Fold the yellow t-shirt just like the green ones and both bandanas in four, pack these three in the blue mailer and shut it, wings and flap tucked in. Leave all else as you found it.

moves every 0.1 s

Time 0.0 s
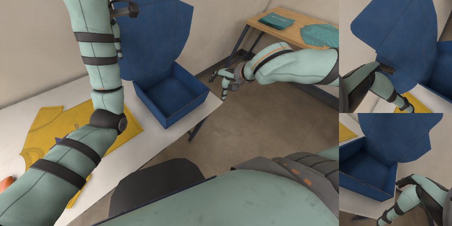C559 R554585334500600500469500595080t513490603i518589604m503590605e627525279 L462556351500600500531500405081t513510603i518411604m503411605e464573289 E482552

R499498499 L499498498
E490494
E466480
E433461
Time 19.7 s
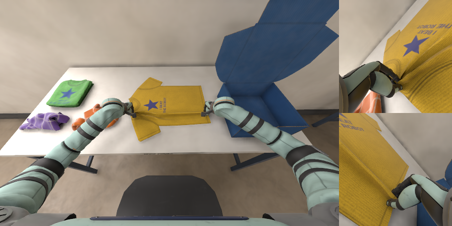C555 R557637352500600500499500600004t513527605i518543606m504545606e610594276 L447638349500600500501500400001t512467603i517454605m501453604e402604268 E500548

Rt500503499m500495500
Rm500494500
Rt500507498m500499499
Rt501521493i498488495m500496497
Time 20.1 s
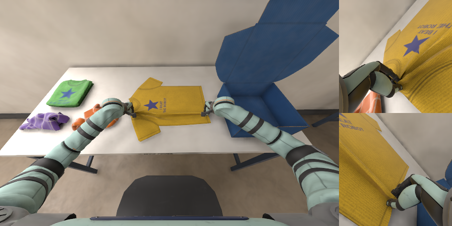C555 R557637352500600500499500600001t513527605i518541605m504541605e610594276 L447638349500600500501500400001t512467603i517454605m501453604e402604268 E500548

Rt503533485i496480489m501492494
Rt505538479i497476485m501489493
hold
hold
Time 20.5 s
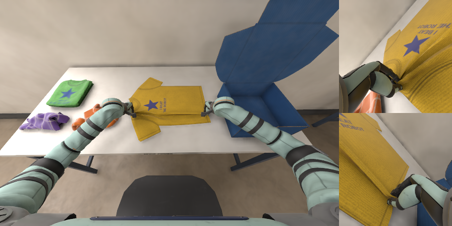C555 R557638352500600500499500600000t513530605i518540605m503541604e610594276 L447638349500600500501500400001t512467603i517454605m501453604e402604268 E500548

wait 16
Li499522489
hold
hold
R500495499 L500495499t505469483
R500487499 L500488499
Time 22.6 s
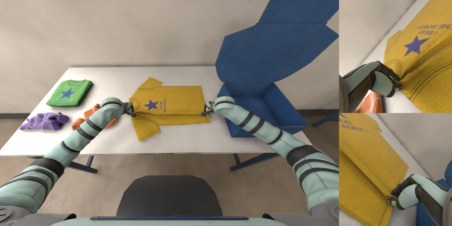C555 R557636351500600500499500600000t513530604i518540605m503540604e611593275 L447636349500600500501500400001t513467603i518454605m501453605e402604268 E500548

R500479500 L499480500m503512494
R500473499 L500474499i498522488
R500469498 L500470498t505469482m502513494
R500466497 L500467498
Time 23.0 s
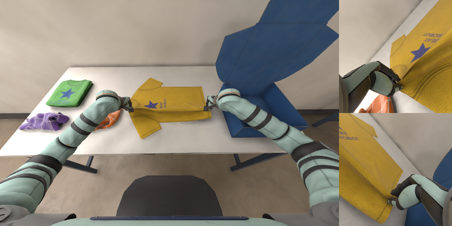C555 R557626351500600500499500600000t513530604i518540605m503540604e612589277 L447627349500600500501500400001t513467603i518454605m503453605e401601270 E500548

R500465497 L500466497
R500466497 L499465497t505468482i498523488
R500466496 L500466496
R500465495 L500466496
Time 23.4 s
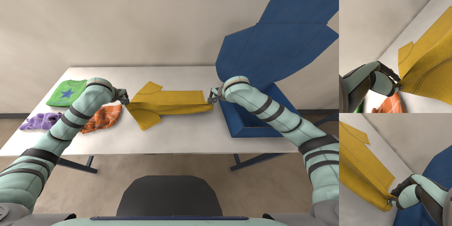C555 R557611350500600500499500600000t513530604i518540605m503540604e614583280 L447612348500600500501500400000t513467604i518454605m501454605e399596275 E500548

R500465494 L500465495t505467481m504513493
R500466494 L500465494i498523487
R501469494 L499468494
R501473494 L499471494
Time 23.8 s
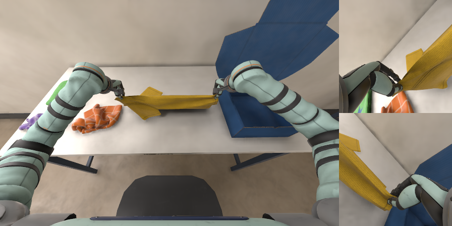C555 R557596347500600500499500600000t513530604i518540605m503540604e617574283 L447596345500600500501500400000t513467604i518454605m500454605e397589280 E500548

R501478494 L500476495
R500482495 L500482496
L499490497e501496504
R500496499 L500496499
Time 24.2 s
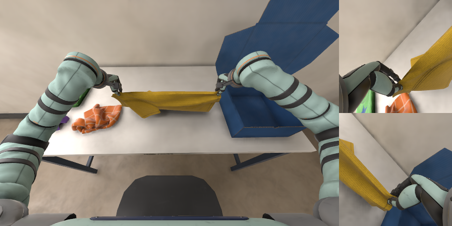C555 R557590346500600500499500600000t513530604i518540605m503540604e618569285 L447590344500600500501500400000t513467604i518454605m500454605e395583282 E500548

hold
hold
hold
R500492497 L500491497
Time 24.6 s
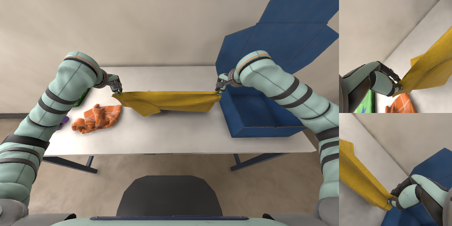C555 R557590346500600500499500600000t513530604i518540605m503540604e618569285 L447590344500600500501500400000t513467604i518454605m500454605e396584283 E500548

R500484496 L500483496
R500476494 L499477494
R500472492 L499472492
R500469490e502481503 L500469489
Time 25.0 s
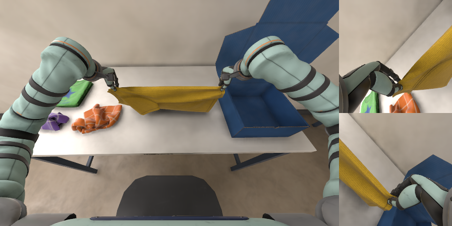C555 R557579343500600500499500600000t513530604i518540605m503540604e619562286 L447579342500600500501500400000t513467604i518454605m500454605e393575285 E500548

R500467488e503479502 L500467487
R500468485e503476501 L500467486
R500469484 L500470484
R500471483 L500472483e493472500
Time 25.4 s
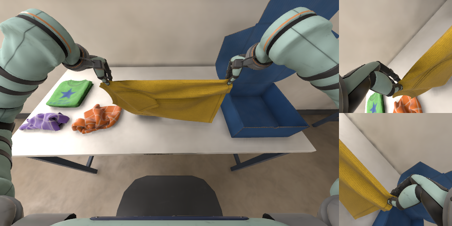C555 R557566337500600500499500600000t513530604i518540605m503540604e620552286 L447567336500600500501500400000t513467604i518454605m500454605e389561286 E500548

R500473482 L500473482e494473499
R500475481 L500474481e494473497
R501477480 L500476480
R501478478 L500478478
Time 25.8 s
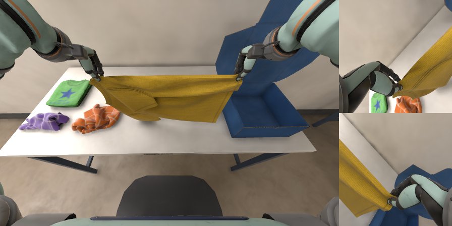C555 R557557330500600500499500600000t513530604i518540605m503540604e623541283 L447557329500600500501500400000t513467604i518454605m500454605e385549284 E500548

R500480475 L500480475
R500481473 L500481473
R500482471 L500482471e493478487
R500485471 L500485471e495481488
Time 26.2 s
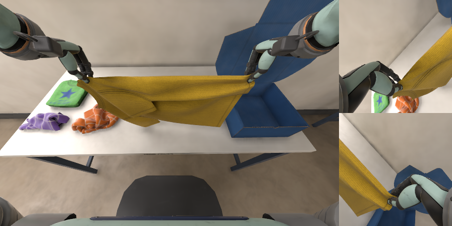C555 R557548317500600501499499600000t513530604i518540605m503540604e625532277 L447549316500600501501501400000t513467604i518454605m500454605e382537279 E500548

R500488473 L500488473
R500491478 L500490478
R500493483 L500493483
R501496491 L500496491
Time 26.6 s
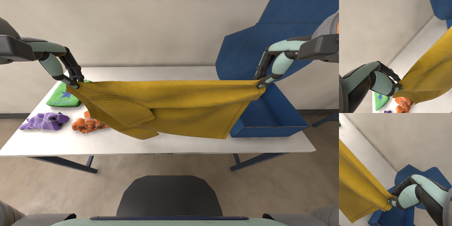C555 R557545309500600500499500600000t513530604i518540605m503540604e627526271 L448545308500600500502500400000t513467604i518454605m500454605e380530273 E500548

R500498497
hold
L500499499
hold
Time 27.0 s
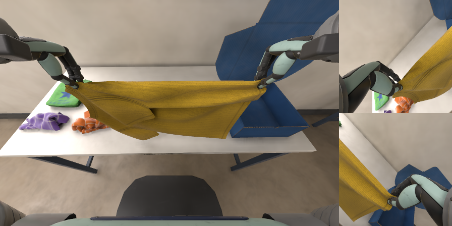C555 R557545309500600500499500600000t513530604i518540605m503540604e627525271 L448545307500600500501500400000t513467604i518454605m500454605e380530272 E500548

hold
R500502501e501506504 L500502501
R500507505e501510506 L500508505
R500514510e501514507 L500514510
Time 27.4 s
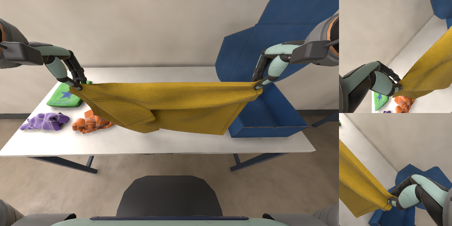C555 R557548311500600500499500600000t513530604i518540605m503540604e627528273 L448548309500600500501500400000t513467604i518454605m500454605e380532274 E500548

R500519513e500518509 L500519514
R500521516t505535480 L500521517
R500523519 L500523518e505529512
R499524520 L499524519e505533511
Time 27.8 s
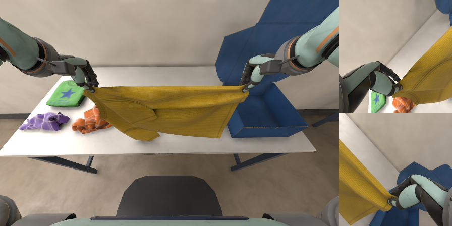C555 R557558319500600499499501600000t513530604i518540605m503540604e627536276 L448558317501600499501499400000t513467604i518454605m500454605e381542278 E500548

R499524520 L499524521e506535510
R499524521 L499524521e508535509
R499524522 L499524521e509534507
R499523522 L499523522e511536507
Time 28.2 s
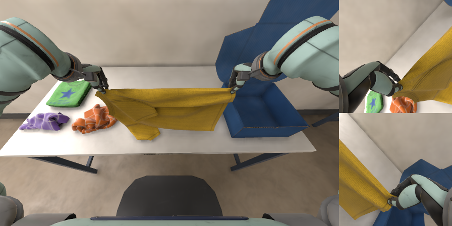C555 R557568328500600499499501600000t513530604i518540605m503540604e624548281 L447568326501600499501499400000t513467604i518454605m500454605e384557281 E500548

R499523522 L499523522e513537506
R498523523 L499523523e514536504
R498522523 L498522523e516534503
R498522523 L498522523
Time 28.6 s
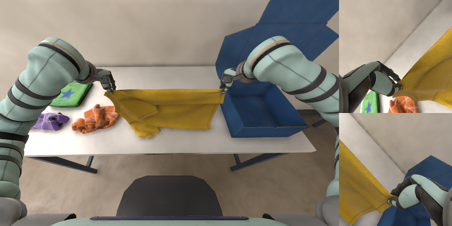C555 R556581340500600499499501600000t513530604i518540605m503540604e620559285 L446581338501600499501499400000t513467604i518454605m500454605e389572283 E500548

R499522523 L499522523
R499522523 L499522523
R499522523 L499522524
R499522523 L499522524
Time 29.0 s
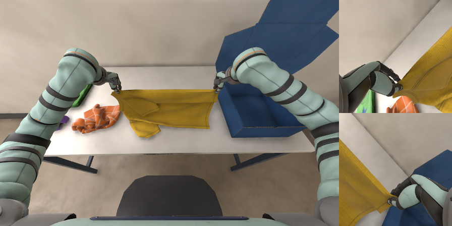C555 R556591350500600499499501600000t513530604i518540605m503540604e616569287 L446591349500600499501499400000t513467604i518454605m500454605e396583283 E500548

R499521524 L500522523
R499522524 L500522523
R499522523 L500521523
R499522523 L500521523
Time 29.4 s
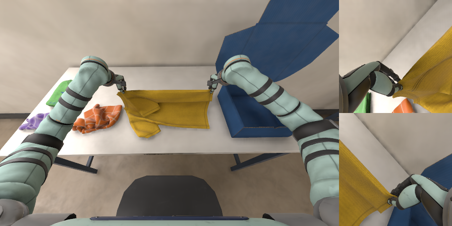C555 R555602361500600499499501600000t513531604i518540605m503540604e610576289 L445602359500600499501499400000t513467604i518454605m500454605e402589284 E500548

R499521523 L499521524
R499521523 L499521524
R499521524 L500521524
R499521524 L500521524
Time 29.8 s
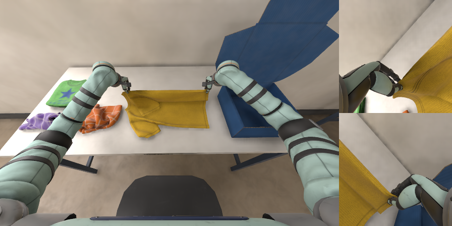C555 R555611371500600499499501600000t513531604i518540605m503540604e603580292 L445611369500600499501499400000t513467604i518454605m500454605e407591287 E500548

R500521524 L500520524
R500520524 L499519524
R499520524 L499519525
R499519525 L500519525
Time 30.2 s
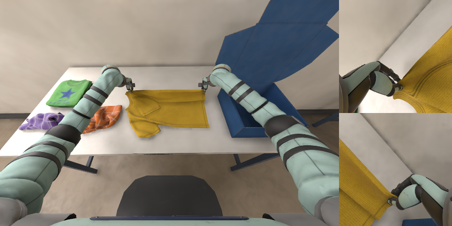C555 R555623383500600499499501600000t513531604i518540605m503540604e595582296 L445623381500600499501499400000t513467604i518454605m500454605e413591291 E500548

R500519526 L500519525
R500517525 L500517525
R499514522m501491495 L500514523
R500511518 L500510518
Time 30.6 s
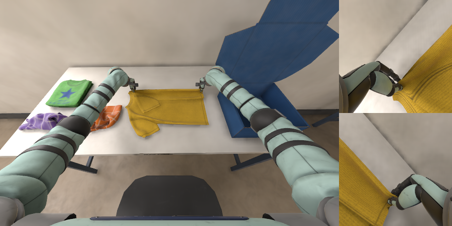C555 R554631393500600499499501600000t513531604i518540605m504540604e584581301 L445632392500600499501499400000t513467604i518454605m500454605e422587297 E500548

R500507513 L500506514
R500502508 L500502508
L500499502
hold
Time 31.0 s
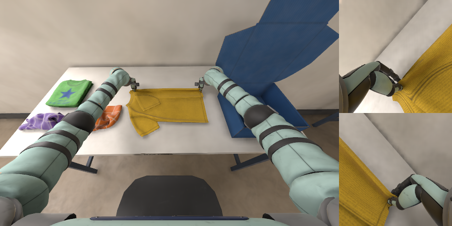C555 R554633397500600500499500600000t513531604i518540605m504540604e579579304 L445634395500600499501499400000t513467604i518454605m500454605e426584300 E500548

hold
hold
hold
Rt504533482i496478487m500492495 Lt505469483i498522488m504512494
Rt502519492i498491495m499502499 L500498499t502483492i499510495m503503497
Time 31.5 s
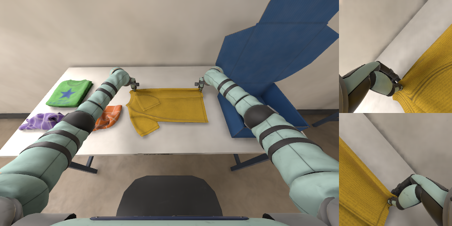C555 R554633397500600500499500600000t513530604i518541605m504540604e579580304 L444633395500600500501500400001t514467604i518454605m505454606e426584300 E500548

R500498499t500494500i500514501m499515501 Lt500507500i500490500m501487500
Rt500480501i501526501m500525502 Lt499521501i500481500m498480500
Rt501477500i502523500m500523501 Lt499525501i500478500m499481500
Rt500484500i501517499m500515500 Lt499518501i500485500
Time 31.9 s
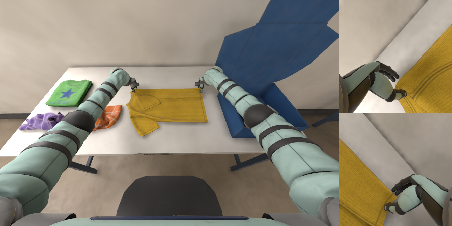C555 R554633397500600500499500600038t513513605i518564606m503565605e578579304 L444633395500600500501500400039t513486605i518434605m503434605e426584300 E500548

Rt500494499i500506499m500506499 Lt500507500i500495500m500496500
Rt500499500m500502500 Lt500501500
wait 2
L500498499
R500498499
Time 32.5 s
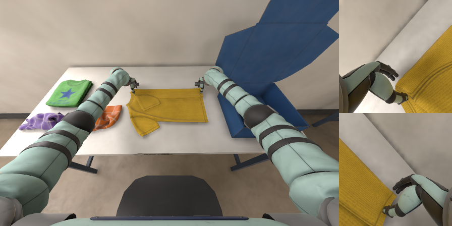C555 R555633397500600500499500600045t513510605i518568605m503568605e578579304 L444633396500600500501500400045t512489605i518432606m503432606e426584300 E500548

L501498500
R500498499
R500499500 L500498500
R499499500 L500498500
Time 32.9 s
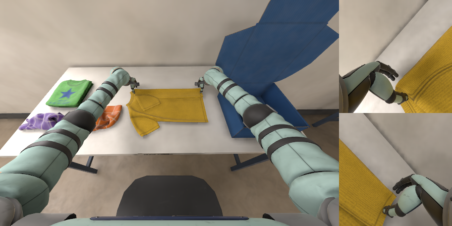C555 R555633398500600500499500600045t513510605i518568605m503568605e577579304 L444634396500600500501500400045t512489605i518432606m503432606e427583301 E500548

R499498500 L500498500
R500497500 L500498500
R500498500
L501499499
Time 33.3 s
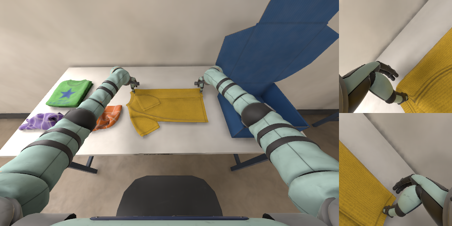C555 R554634399500600500499500600045t513510605i518568605m503568605e576578305 L444634397500600500501500400045t512489605i518432606m503432606e428583301 E500548

R500498499 L500499500
hold
hold
R500498498
hold
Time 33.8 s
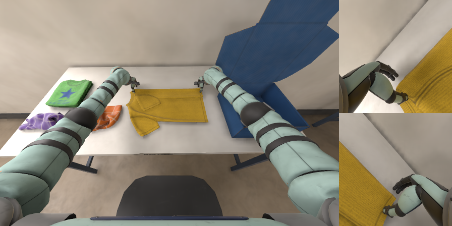C555 R554634399500600500499500600045t513510605i518568605m503568605e575578305 L444634398500600500501500400045t512489605i518432606m503432606e429582302 E500548

R500498498
hold
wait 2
R500497497
R500497496 L501497497
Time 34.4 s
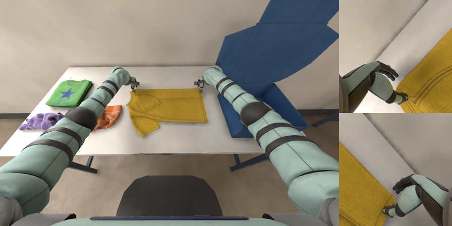C555 R554634399500600500499500600045t513510605i518568605m503568605e575578305 L444634398500600500501500400045t512489605i518432606m503432606e429582302 E500548

hold
L500498498
hold
hold
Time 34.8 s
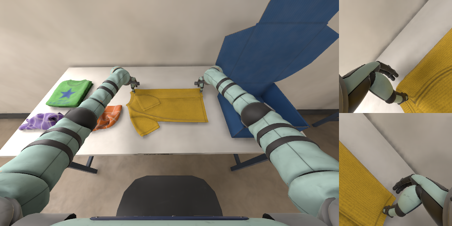C555 R554634399500600500499500600045t513510605i518568605m503568605e576578305 L444634397500600500501500400045t512489605i518432606m503432606e429582302 E500548

R499492496 L500491497
R498483494 L500482496
R498475492 L500474494
R497470489 L500468491
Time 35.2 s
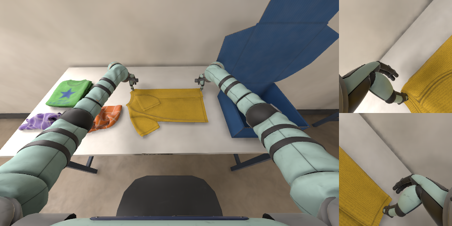C555 R553626397500600500499500600045t513510605i518568605m503568605e580578304 L444626396500600500501500400045t512489605i518432606m503432606e426582301 E500548

R498471485 L500470488
R499476481 L499476486
R499481478 L499482482
R500485475 L499485478
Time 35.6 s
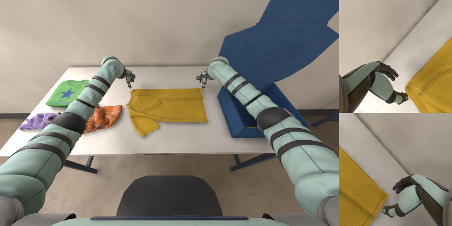C555 R553617390500600501499499600045t513511605i518568605m503568605e589579301 L444617391500600500501500400045t512489605i518432606m503432606e419584298 E500548

R500487471 L499488473
R501488468 L498490469
R501489465 L499491464
R500491461e522502485 L499492460
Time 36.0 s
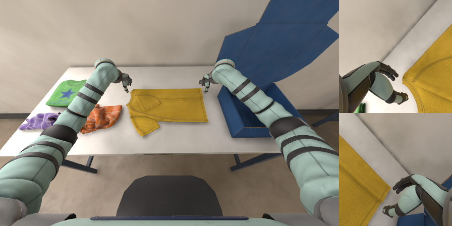C555 R553612374500600501499499600045t513511605i518568605m503568605e598582294 L444612375500600501501501400044t512489605i518432606m503432606e411590290 E500548

R501493458 L498493456
R501494455 L498494453
R500495455 L498496452
R500496457 L498497454
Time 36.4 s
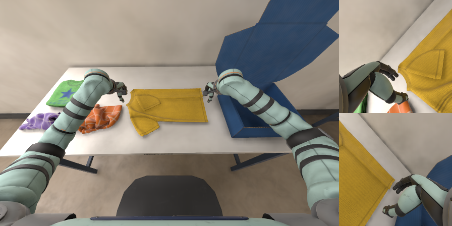C555 R553610356500600501499499600045t513511605i518568605m503568605e609583286 L443610355500600501501501400044t512489605i518432606m503432606e402595279 E500548

R500498463 L499498460
R501499471 L499499468
R501499482 L499499480
R500499493 L500499492
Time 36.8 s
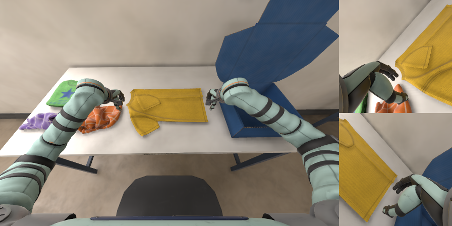C555 R554609345500600501499499600045t513511605i518568605m503568605e614583281 L442610344500600501501501400044t512489605i518432606m503432606e397597271 E500548

hold
hold
L500499499
hold
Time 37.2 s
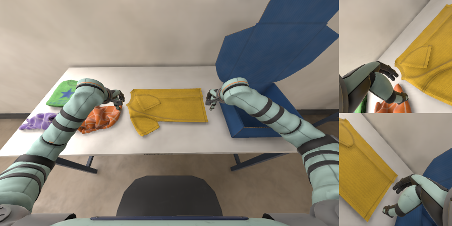C555 R554610345500600500499500600045t513511605i518568605m503568605e614583280 L442610344500600500501500400044t512489605i518432606m503432606e397597271 E500548

hold
R500499499 L500499499
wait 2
L500499499
hold
R500500499t500505500i500496500m500496500 L502500497t500496500i500504500m500504500
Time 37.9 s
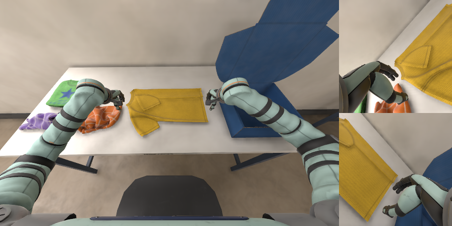C555 R554610345500600500499500600045t513511605i518568605m503568605e614583281 L442610344500600500501500400044t512489605i518432606m503432606e397597271 E500548

R500503498t500506500i500495500m500495500 L507503492t500495500i500505500m500506500
R501508496i500495500m500495500 L514507485t500495500i500505500
R501513493t500502500i500499500m500499500 L522513477t500495499i500504499m500502499
R500517492t501512498i500493499m500496499 L528517471t500500499i500501500m500501500
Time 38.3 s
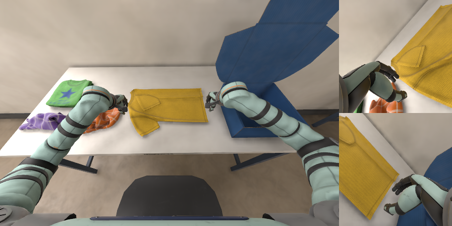C555 R554614344500600500499500600035t513516605i518563605m503563605e614585278 L448614338500600500501500400034t513484605i518438605m503438605e399601268 E500548

R500519492t500501500i500498500m500498500 L530519468t500496499i500504499m500502499
R501519492t500509498i500494499m500496499 L530519468t501487498i500509499m500505499
R500519492t499496501i500502501m500500501 L530518469t500501500i500499500m500501500
R500518492 L528517471t500503501i500496501m500499501
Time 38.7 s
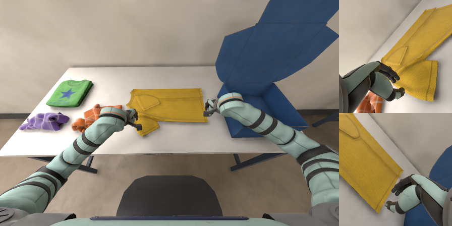C555 R554623341500600500499500600024t513522604i518559605m503560605e614590274 L462623325500600500501500400022t513477603i518444605m503441604e405609262 E500548

R500514494 L522513477
R500508496i500501500m500501500 L514508485
L506504493t500501500
hold
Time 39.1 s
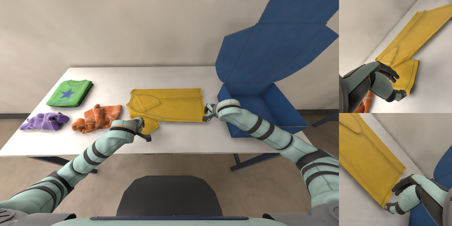C555 R554628339500600500499500600031t512518605i518561606m503561606e614592272 L468628318500600500501500400031t513482604i518438606m503439605e410613259 E500548

L500498499
L500498499
R500499499
R500501499 L499501499
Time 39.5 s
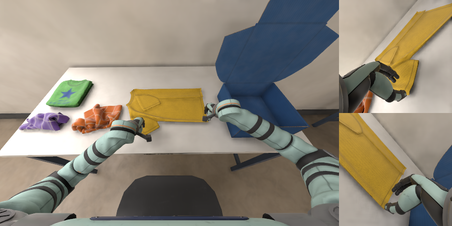C555 R554628339500600500499500600031t512518605i518561605m503562606e614592272 L469628318500600500501500400031t513483604i518438606m503439605e410613259 E500548

R499507499 L499507499
R499512499 L499512499
R499513499 L498514500
R499514499 L498514499e492497498
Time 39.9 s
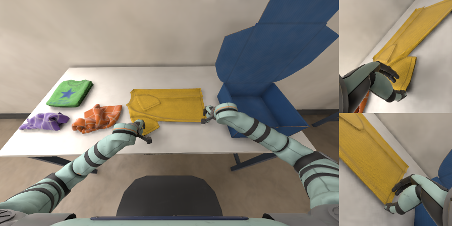C555 R554634339500600500499500600031t512518605i518561605m503562606e613594271 L468634318500600500501500400032t513483604i518438606m503439605e408613257 E500548

R500514500 L499514499e493497498
R500512500 L499512499
R500506499 L499506499
hold
